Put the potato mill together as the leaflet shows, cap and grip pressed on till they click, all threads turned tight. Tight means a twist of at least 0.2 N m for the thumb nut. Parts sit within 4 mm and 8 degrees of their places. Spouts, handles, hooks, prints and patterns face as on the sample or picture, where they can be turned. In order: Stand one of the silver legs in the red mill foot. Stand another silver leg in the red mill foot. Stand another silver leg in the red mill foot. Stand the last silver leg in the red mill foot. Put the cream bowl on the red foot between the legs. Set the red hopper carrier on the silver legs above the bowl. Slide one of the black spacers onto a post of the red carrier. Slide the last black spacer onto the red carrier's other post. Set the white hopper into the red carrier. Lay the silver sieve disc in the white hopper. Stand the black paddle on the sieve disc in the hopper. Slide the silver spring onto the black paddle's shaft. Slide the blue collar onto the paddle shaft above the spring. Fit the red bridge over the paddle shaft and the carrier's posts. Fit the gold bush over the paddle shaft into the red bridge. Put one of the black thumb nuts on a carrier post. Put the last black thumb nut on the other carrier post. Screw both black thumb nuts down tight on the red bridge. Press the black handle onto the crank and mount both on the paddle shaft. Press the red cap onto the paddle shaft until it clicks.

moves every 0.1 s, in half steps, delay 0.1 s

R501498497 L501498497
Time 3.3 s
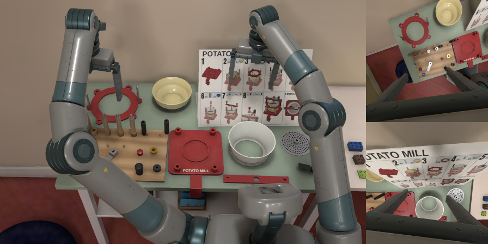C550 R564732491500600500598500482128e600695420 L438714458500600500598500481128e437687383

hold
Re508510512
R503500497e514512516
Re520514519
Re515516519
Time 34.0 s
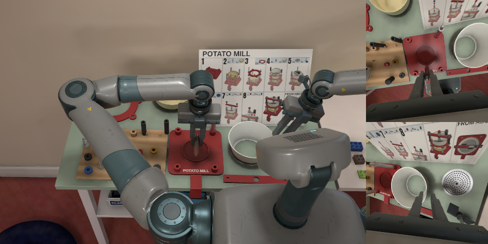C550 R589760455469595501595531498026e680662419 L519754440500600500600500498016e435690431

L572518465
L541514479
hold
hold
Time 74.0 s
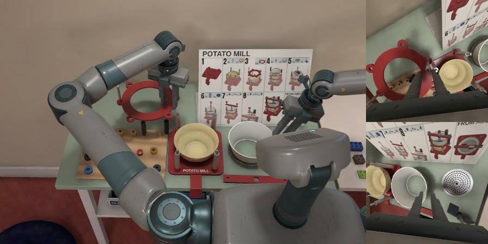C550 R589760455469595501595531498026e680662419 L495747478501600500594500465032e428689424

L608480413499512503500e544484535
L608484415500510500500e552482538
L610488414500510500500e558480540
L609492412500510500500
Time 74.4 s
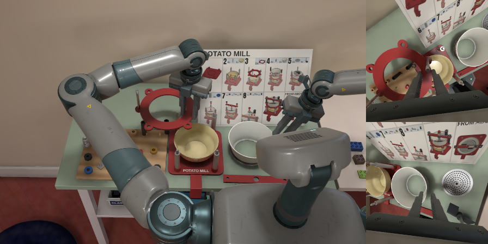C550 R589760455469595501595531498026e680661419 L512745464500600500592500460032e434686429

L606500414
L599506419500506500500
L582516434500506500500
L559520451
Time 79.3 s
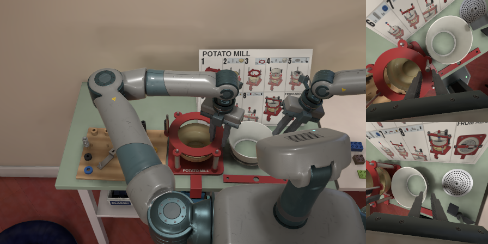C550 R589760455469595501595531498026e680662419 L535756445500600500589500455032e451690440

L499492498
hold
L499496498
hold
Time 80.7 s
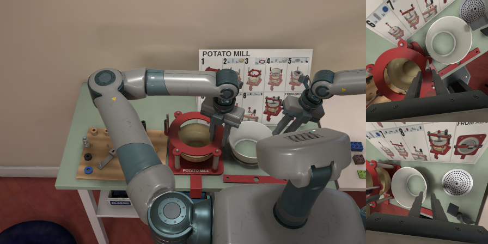C550 R589760455469595501595531498026e680662419 L535756446500600500589500455032e451690440

hold
L499498498
hold
L499498498
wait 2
L499500498500500500512
hold
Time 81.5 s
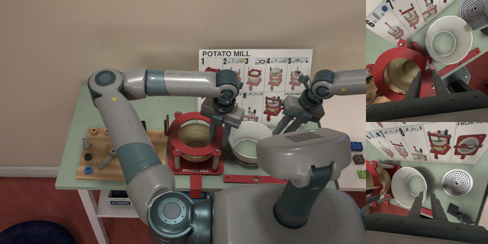C550 R589760455469595501595531498026e680662419 L535756446500600500589500454035e451690440

hold
hold
L500488500
L498470501
L483454512
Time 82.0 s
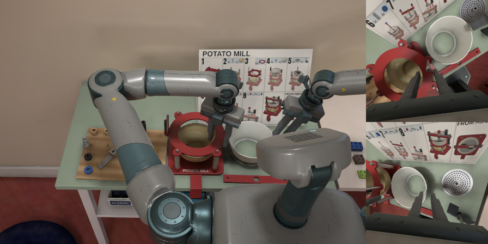C550 R589760455469595501595531498026e680662419 L535756446500600500589500454044e451690440

L463444530
L437448551500500500497e452476472
L415458565500502500497e439480462
L399472573500502500495
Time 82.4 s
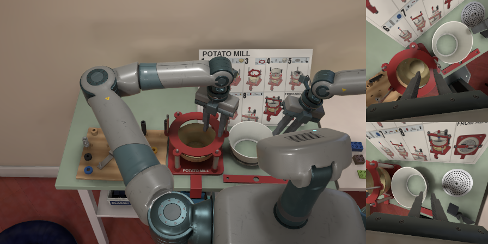C550 R589760455469595501595531498026e680662419 L529748452500600500589500454041e447686437

L390486572500504500500
L385496566503504501497
L382504559503504501500
L378510551501504502500
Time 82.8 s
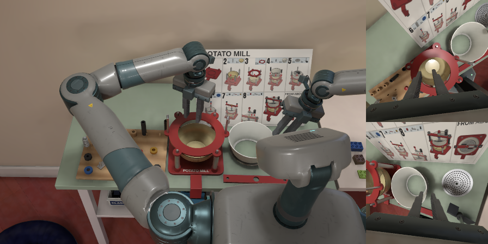C550 R589760455469595501595531498026e680662419 L511745464500600500588500452034e435686430

L375516544501504502500
L373524536501504502500e440516446
L375530529
L378540521503504501500
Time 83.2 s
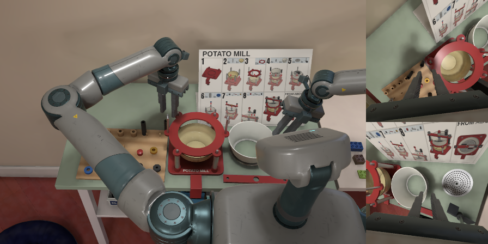C550 R589760455469595501595531498026e680662419 L490749471500600500587500450034e424689421

L385550513
L405556508
L434554504
L463544501
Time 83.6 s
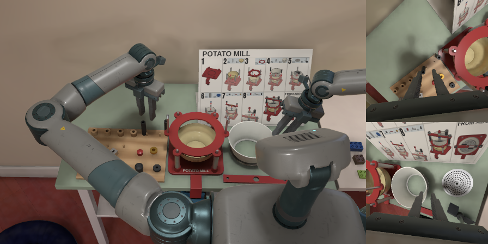C550 R589760455469595501595531498026e680662419 L471757474500600500586500449034e415693412

L484524499
L495510498500500500500
L499500498
hold
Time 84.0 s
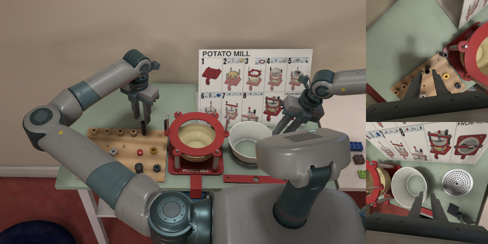C550 R589760455469595501595531498026e680662419 L468762474500600500586500449034e413696409

hold
hold
hold
L504494498
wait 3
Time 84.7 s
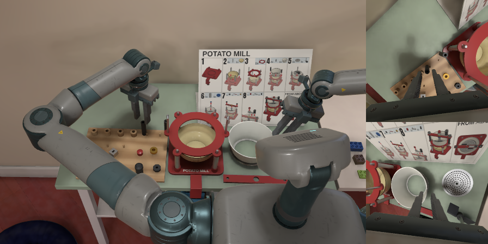C550 R589760455469595501595531498026e680662419 L468762475500600500586500449034e413696409

hold
L504510498
L504522498
L504536498
L502544499
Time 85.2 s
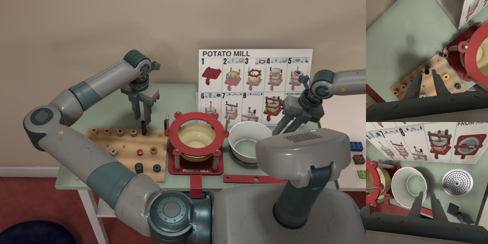C550 R589760455469595501595531498026e680662419 L468763475500600500586500449034e413697410

L501542497
L501532497
L501518497
L501508497
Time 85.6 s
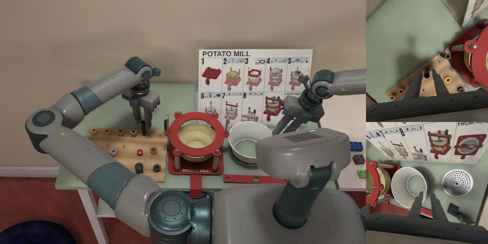C550 R589760455469595501595531498026e680662419 L468770475500600500586500449034e413700410

hold
L501498497500500500474
hold
hold
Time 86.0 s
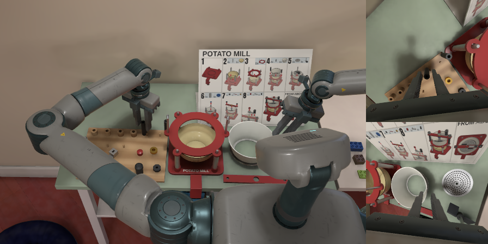C550 R589760455469595501595531498026e680662419 L468771475500600500586500449034e413700410

hold
hold
hold
L502478499e502484505
L505454498
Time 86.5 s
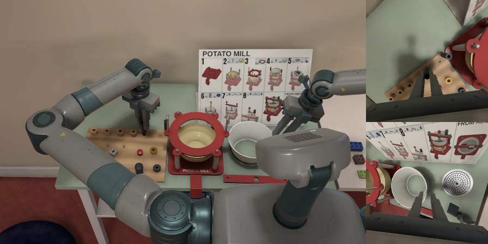C550 R589760455469595501595531498026e680662419 L468771474500600500586500449016e413700410

L522422494
L541402488
L562392481
L578392478
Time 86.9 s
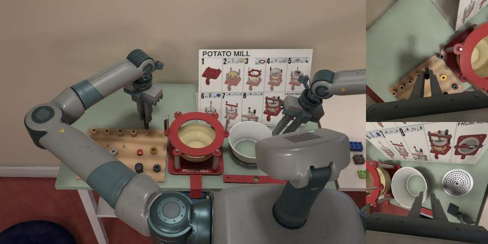C550 R589760455469595501595531498026e680662419 L472759474500600501586500449016e414695410

L591398474
L599404470
L605412470e553446548
L608416468e561446551
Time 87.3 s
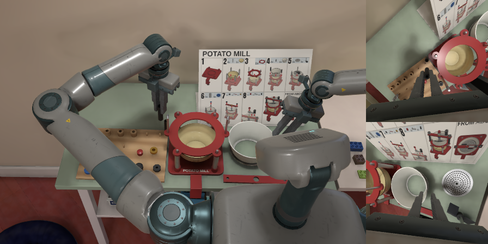C550 R589760455469595501595531498026e680662419 L487742470500600501586500449016e420688417

L610422467
L615426467
L617430466
L618434466
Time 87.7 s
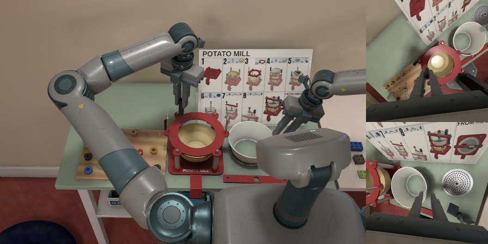C550 R589760455469595501595531498026e680662420 L506729465500600500586500449016e430679425

L620440465
L623444466e596450546
L622456464e599454543
L617468466e597464539
